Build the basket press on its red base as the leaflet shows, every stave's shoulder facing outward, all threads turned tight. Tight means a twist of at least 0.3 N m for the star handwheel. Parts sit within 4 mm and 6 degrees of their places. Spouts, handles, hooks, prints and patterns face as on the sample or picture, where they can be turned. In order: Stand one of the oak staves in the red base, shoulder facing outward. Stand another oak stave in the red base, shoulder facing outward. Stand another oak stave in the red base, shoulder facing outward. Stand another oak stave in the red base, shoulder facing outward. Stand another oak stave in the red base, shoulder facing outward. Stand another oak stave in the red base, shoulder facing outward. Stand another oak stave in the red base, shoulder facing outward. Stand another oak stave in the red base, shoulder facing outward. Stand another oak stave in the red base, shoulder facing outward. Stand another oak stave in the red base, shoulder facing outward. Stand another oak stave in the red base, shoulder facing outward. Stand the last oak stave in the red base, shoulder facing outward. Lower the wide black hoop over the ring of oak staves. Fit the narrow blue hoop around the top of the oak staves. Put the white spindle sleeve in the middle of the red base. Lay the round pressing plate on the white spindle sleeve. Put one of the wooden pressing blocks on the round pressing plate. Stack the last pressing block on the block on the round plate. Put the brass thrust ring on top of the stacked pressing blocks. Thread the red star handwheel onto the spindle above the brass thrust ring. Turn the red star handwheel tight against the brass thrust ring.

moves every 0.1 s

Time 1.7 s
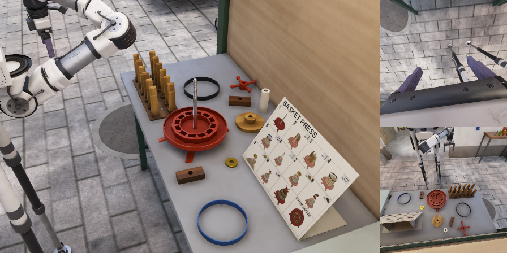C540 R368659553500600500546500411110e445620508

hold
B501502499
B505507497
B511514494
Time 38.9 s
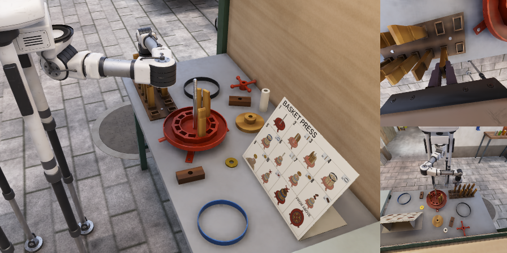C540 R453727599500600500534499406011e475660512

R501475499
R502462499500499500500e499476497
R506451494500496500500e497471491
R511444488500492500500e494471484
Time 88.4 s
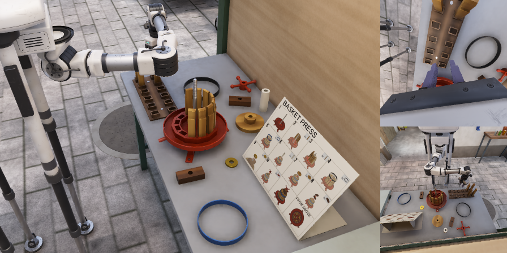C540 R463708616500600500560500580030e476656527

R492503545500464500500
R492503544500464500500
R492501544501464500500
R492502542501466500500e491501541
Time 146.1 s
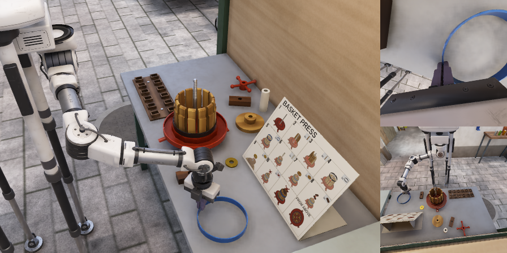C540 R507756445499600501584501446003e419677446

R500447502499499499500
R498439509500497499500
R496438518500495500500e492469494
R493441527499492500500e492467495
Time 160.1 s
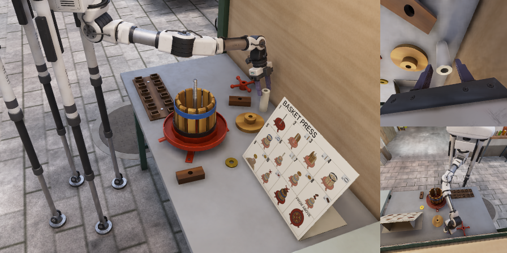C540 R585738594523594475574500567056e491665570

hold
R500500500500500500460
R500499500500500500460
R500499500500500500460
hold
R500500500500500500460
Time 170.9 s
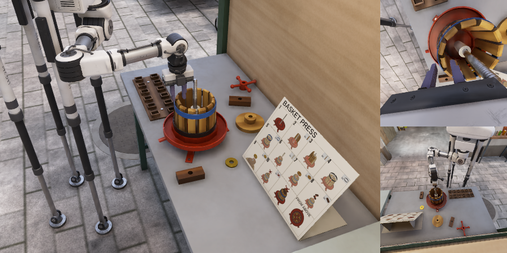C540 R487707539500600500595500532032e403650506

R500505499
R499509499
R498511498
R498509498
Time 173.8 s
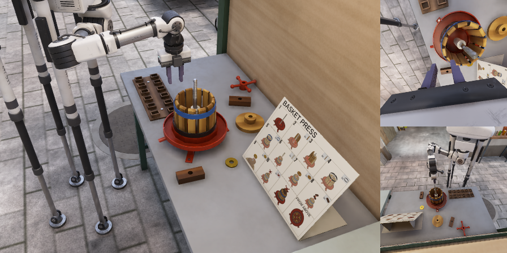C540 R485684539501600499595500532032e401638508

R519471512497503499537e524479505
R528489517496504499500e533483505
R536503522495505499500e542488506
R542518526494506499500e551492509
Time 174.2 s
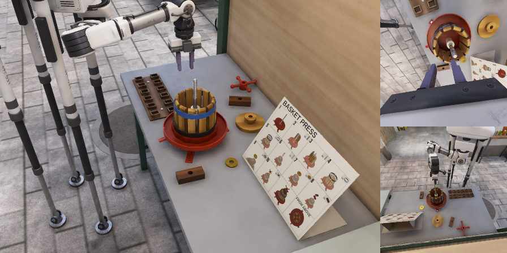C540 R497677546502600494597500526042e415630511

R545528528493506498500e555497512
R547533527493506498500e557502515
R548534524493506498500e558505519
R550534521493507498500e558509523
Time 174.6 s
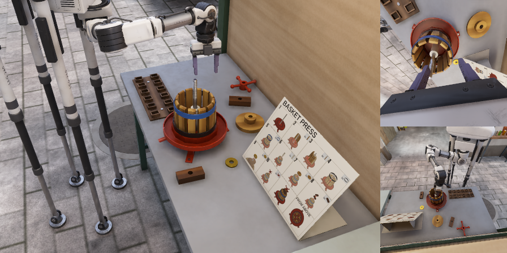C540 R517690557502599483599501517069e440630517

R551534518493507498500e556513526
R552535515493506499500e554516530
R553535512493506499500e552519534
R553535509493507499500e548521537
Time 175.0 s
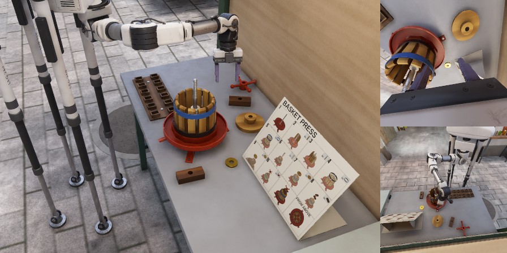C540 R539704564501596473600501507069e464637531

R552537507493507499500
R547544505493505499500
R541551504494504499500
R530554503496503499500e526535534
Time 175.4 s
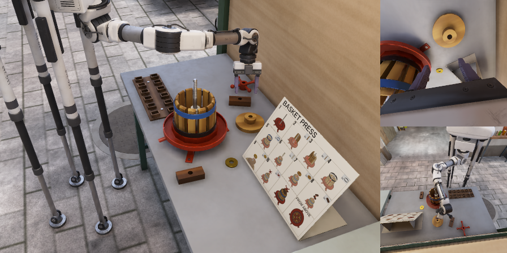C540 R560722567499593464600500498069e481650548

R520554502497502500500
R511548500
R504540499499500499500
R501527499
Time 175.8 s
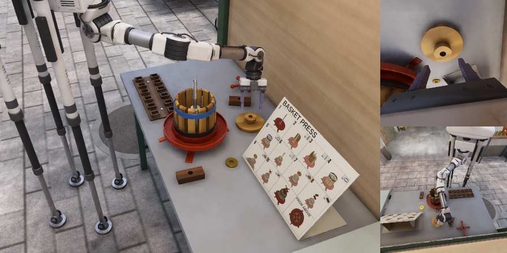C540 R566742567498592461600500495069e486663557

R500516500
R500508500500500500500
hold
hold
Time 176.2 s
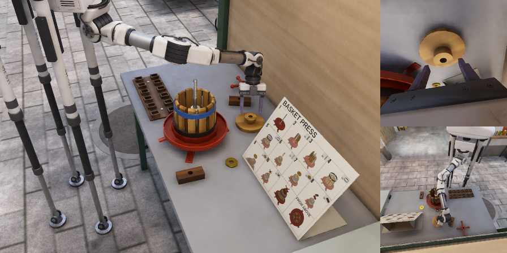C540 R566747567498592461600500495069e487666559

hold
hold
R500505499
R500511498e502504503
R500516499e501506504
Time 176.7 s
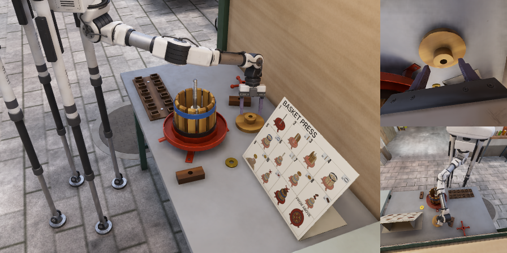C540 R566749567498592461600500495069e487667559

R501517500e501509505
R500516500e501509505
R500512500
R500506500
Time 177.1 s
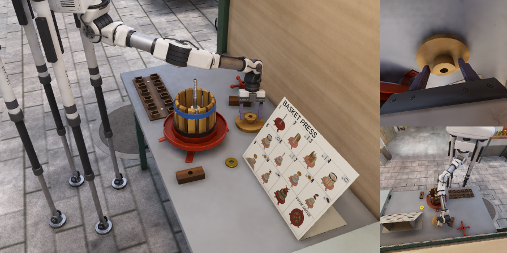C540 R566756567498592461600500495069e487670561

R500502500
hold
R500500500500500500460
R500500500500500500460
R500500500500500500460
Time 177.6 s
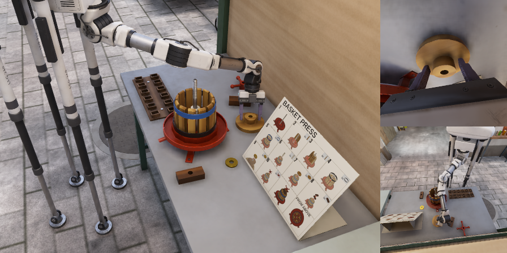C540 R566756567498592461600500495065e487671561

hold
R500499500500500500460
R500499500500500500490
R500499500500500500490
R500499500500500500490
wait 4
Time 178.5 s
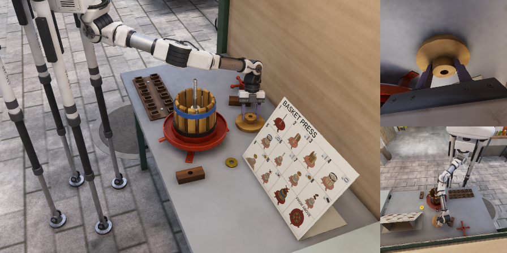C540 R566756567498592461600500496051e487671561

R500493500
R500484500
R498470500
R494457500
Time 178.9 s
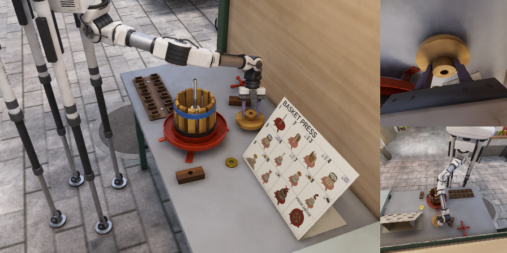C540 R566750567498592461600500496051e487667559

R487445499e491463477
R479441499e486458474
R469442500e481460471
R462445500e476462470
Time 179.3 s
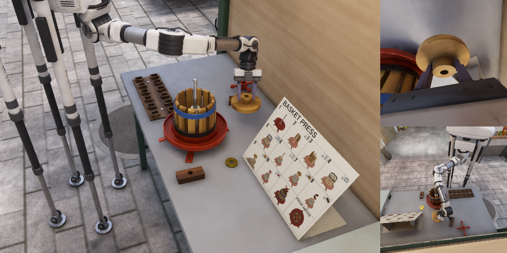C540 R559728567499592461600499496051e481650547

R458448500e473462472
R456449500e471465474
R455450500e469465477
R455450499e468467480
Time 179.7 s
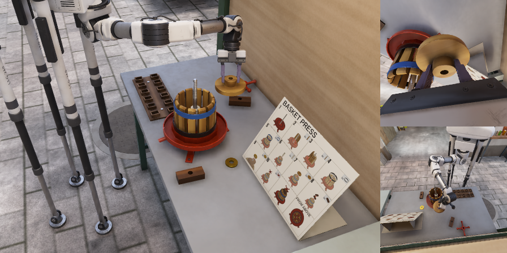C540 R538703567499592461600499496051e468635536

R456450499e467466484
R457450500e466468486
R459453500e467471489
R462457500e469475491
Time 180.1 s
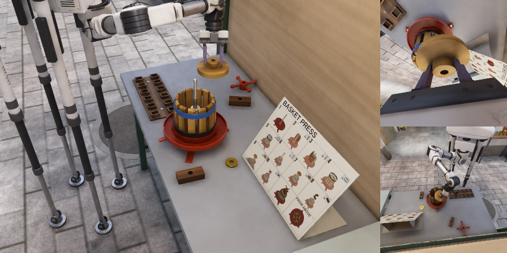C540 R520682567499592461600499496051e453621529

R467464500e473479494
R473470500500501500500
R479478500
R484488500
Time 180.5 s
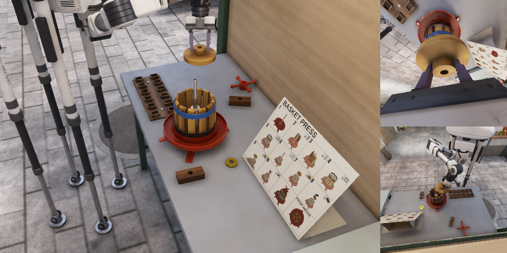C540 R507669567499592461600499495051e443614527

R489501500
R494512500
R497514500
R499510500e500502499
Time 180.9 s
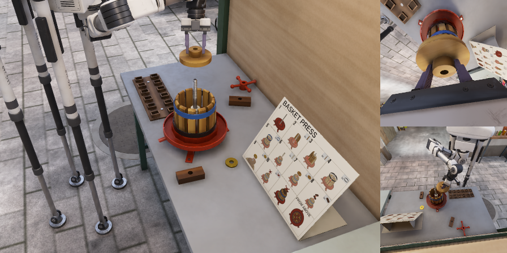C540 R504673567498592461600500495051e441615525

Re500499501
R500501500
hold
R500500500
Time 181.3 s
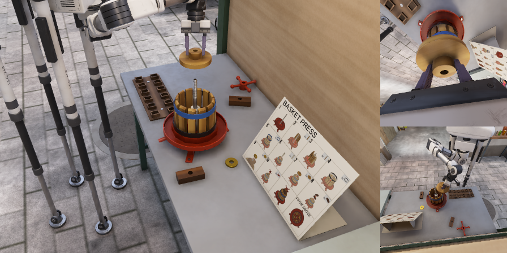C540 R504674567498592461600500495051e441615525

hold
hold
R500500494
R499501487
R499502479
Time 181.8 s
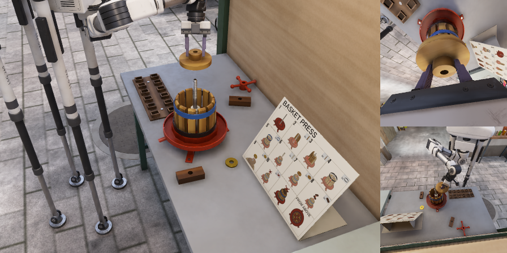C540 R504674565498592461600500495051e440616524

R499503473e483504490
R498504470e481504490
R498504470e482505491
R499504475e485505492
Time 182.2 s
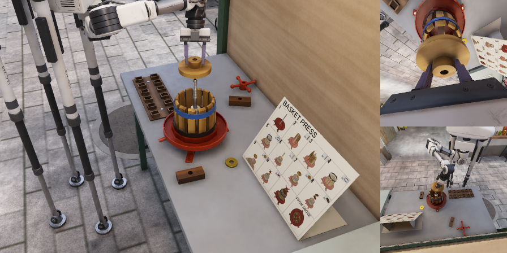C540 R503676552498592461600500495051e432618520

R499505480e489505494
R499507488e495505496
R500509494e498504497
R500509499
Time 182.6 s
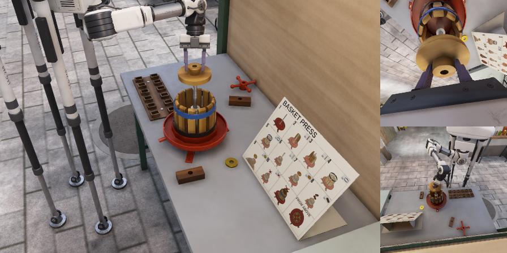C540 R503679546498592461600500495051e429620518

R500509500
R500509501
R500510501
R500515501
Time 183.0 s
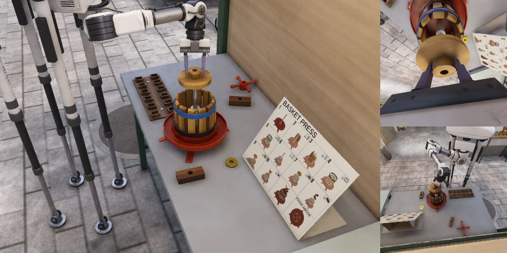C540 R503684546498592460600499495051e430622517

R499522501
R499528501e505512497
R499532501e505513497
R499530501e505513497
